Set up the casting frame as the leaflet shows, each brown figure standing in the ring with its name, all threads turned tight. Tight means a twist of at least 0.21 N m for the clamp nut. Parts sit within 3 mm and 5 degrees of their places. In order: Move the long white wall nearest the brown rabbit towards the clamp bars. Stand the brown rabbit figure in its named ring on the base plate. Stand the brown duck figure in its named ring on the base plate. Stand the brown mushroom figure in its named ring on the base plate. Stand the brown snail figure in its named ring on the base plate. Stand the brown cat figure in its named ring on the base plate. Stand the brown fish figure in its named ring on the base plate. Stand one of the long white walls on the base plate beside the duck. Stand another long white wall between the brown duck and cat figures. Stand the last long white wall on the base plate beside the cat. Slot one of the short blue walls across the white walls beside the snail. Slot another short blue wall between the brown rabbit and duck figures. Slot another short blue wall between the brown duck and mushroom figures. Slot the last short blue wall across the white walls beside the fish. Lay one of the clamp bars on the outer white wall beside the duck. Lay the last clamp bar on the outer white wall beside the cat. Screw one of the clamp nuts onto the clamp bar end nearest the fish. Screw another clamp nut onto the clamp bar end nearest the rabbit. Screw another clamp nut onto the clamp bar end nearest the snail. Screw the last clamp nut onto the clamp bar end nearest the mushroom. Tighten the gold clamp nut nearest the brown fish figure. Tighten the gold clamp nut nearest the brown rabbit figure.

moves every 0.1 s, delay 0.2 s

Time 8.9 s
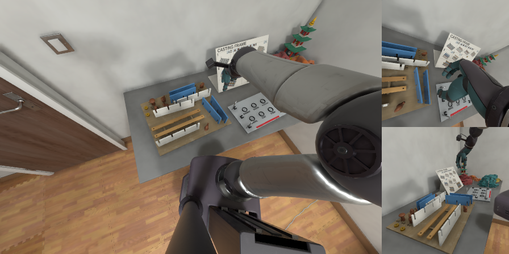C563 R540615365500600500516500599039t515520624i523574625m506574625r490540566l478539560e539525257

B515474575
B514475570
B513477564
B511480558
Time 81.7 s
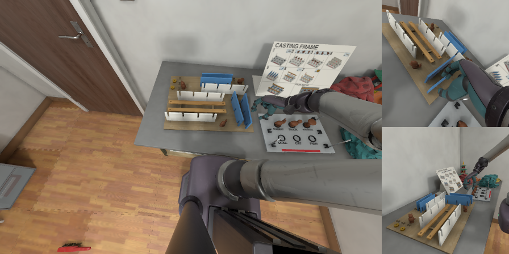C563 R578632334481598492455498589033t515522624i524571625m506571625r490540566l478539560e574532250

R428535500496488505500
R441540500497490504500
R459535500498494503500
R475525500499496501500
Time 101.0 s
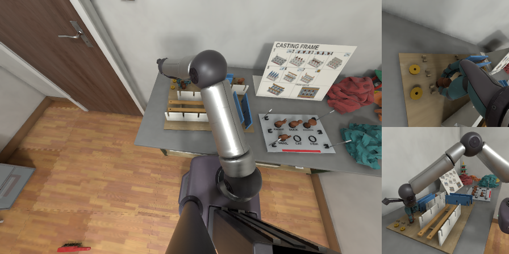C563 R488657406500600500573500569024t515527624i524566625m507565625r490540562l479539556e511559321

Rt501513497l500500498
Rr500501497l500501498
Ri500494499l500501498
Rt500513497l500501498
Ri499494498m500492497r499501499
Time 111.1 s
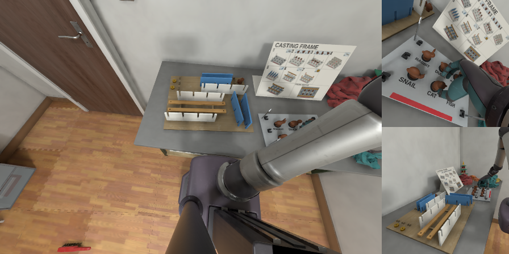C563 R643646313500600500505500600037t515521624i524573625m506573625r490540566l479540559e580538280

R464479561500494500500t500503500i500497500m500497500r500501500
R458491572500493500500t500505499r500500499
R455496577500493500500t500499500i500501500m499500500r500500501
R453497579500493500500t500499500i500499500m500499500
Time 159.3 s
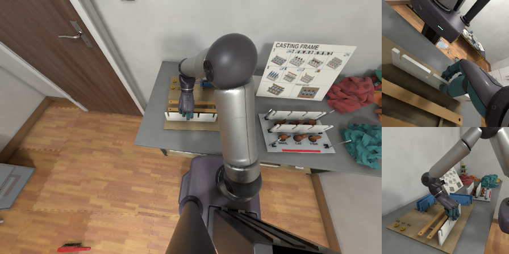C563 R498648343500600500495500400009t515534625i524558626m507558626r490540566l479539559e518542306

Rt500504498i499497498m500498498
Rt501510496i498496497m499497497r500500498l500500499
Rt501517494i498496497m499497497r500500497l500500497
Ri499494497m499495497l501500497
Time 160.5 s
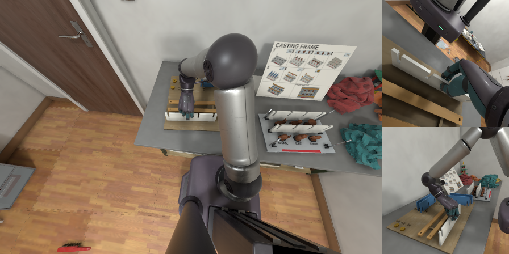C563 R498648343500600500495500400003t515536624i524555625m506555625r491540559l479540553e518542306

R502485499
R506468498501503500500e506488484
R512453496501507500500r500501499l500501499e513481475
R525440492500515500500e522475465
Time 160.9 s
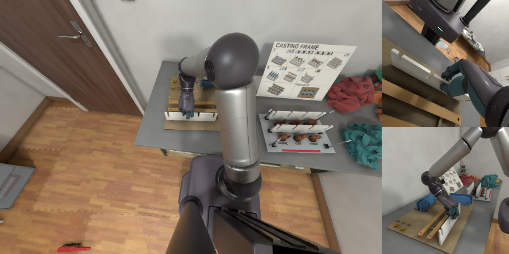C563 R498646343500600500495500400003t515536624i524555625m506555625r490541557l479541551e518542305

R540434488500523501500e530472459
R554434484500531501500r500502499e535472452
R564438482500537501500e535475448
R569451480500541501500
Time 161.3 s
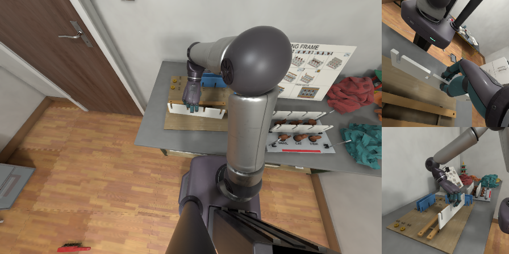C563 R506628341500600501478501403003t515536624i524554625m506555625r490542556l478542551e524535296

R571467480500543501500
R572482479500543501500
R572492479500543501500
R572497479500543500500
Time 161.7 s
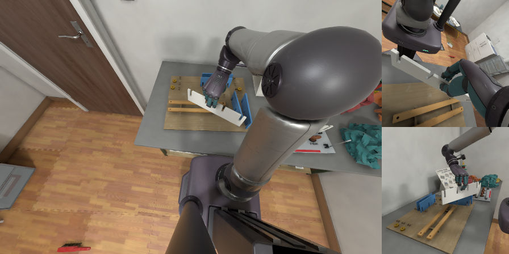C563 R527613335499600502438501421003t515536624i524554625m506555625r490543556l478542551e534527280

R572499479500544500500
R572499480500544500500
R572499480500544500500
R572499479500543500500
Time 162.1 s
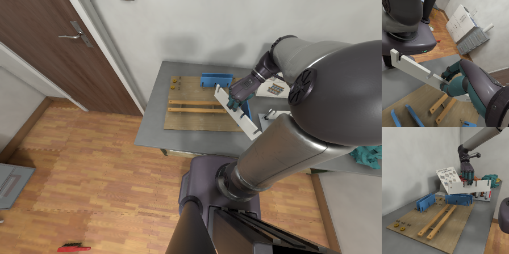C563 R549612329499600502409500459003t515536624i524554625m506555625r490543556l478542551e539526271

R572499479500543500500
R572500479501543500500
R572500480501543500500
R572500480500543499500e511503517
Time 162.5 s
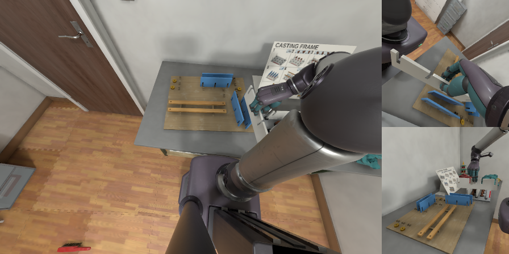C563 R572612322499600503400499505003t515536624i524554625m506555625r490543556l478542551e541525269

R572499480500543499500e513504521
R572499480500543499500
R572499480500544499500
R572500479500544499500
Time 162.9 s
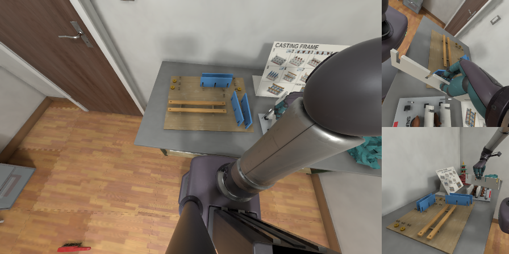C563 R594612316501600503413499550003t515536624i524554625m506555625r490543556l478542551e545526274

R572500480500544499500
R571500480500543499500
R571500481500543499500e527512522
R567502481501541499500e527513521
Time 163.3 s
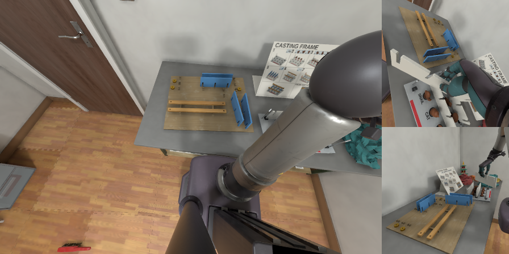C563 R617613310502600502447499585003t515536624i524554625m506555625r490543556l478542551e552529281

R562507483500538499500
R550519486500530498500
R537532490500523499500
R522544494500514499500t503513496i497492497m500495498
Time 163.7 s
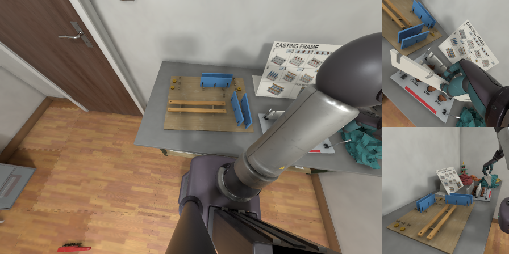C563 R638614304503600501488499599003t515536624i524554625m506555625r490543556l478542551e561533288

R511552498
R503554499e523517516
R500551500e522517515
R499539500e517514512
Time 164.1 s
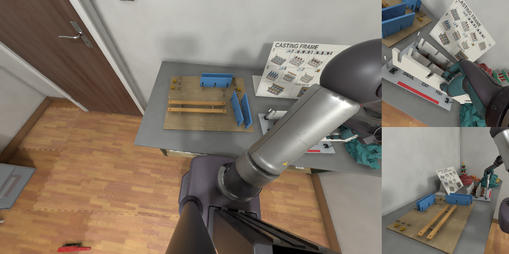C563 R646628302503600500504500600003t515537624i523555626m506555625r490543556l478542551e569537292

R499527500e512510508
R499514499
hold
hold
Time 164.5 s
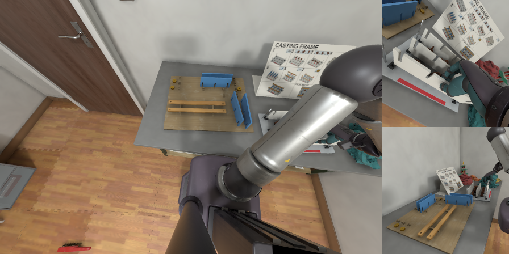C563 R646640302504600500504500600003t515537624i523555626m506555625r490543556l478542551e575542296

hold
Rt501512496i499491497
hold
hold
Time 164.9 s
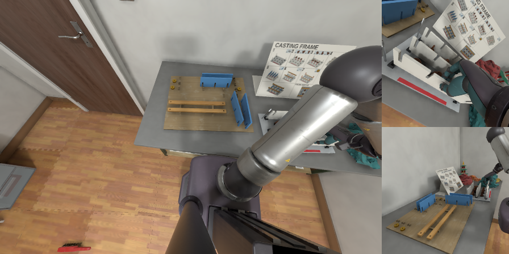C563 R646641302504600500504500600003t515537624i523555626m506555625r490543556l478542551e576543297

hold
hold
R498499500
hold
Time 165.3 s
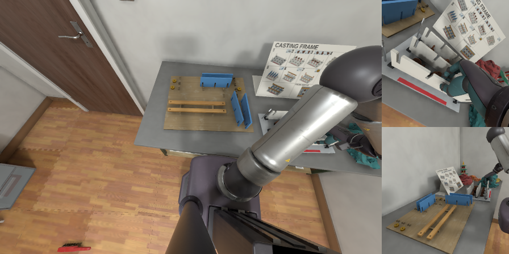C563 R646641302504600500504500600003t515537624i524554626m506555625r490543556l478542551e576543297

hold
hold
hold
hold
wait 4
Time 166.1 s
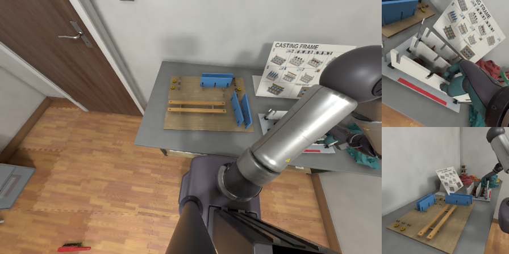C563 R645641302504600500504500600003t515537624i524554626m506555625r490543556l478542551e576543297

hold
R498501498501502500500
R497502498502503500500
R497504498502503500500
R497506499
R498507499
R499507499
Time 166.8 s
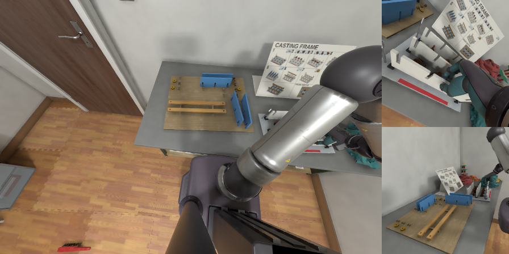C563 R645642302504600502506498600003t515537624i524554626m506555625r490543556l478542551e576542297

R498506499
R497505499
R497505499500500501500
R499505499500500502500
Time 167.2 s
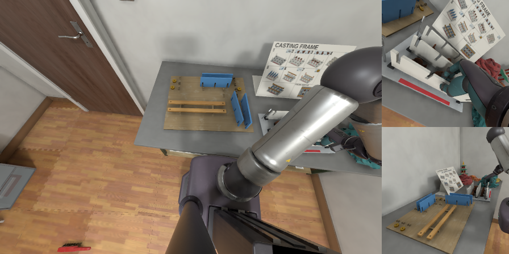C563 R644645302504600502507498600003t515537624i524554626m506555625r490543556l478542551e577543297

R501505499500500503500
R502505499500500503500
hold
hold
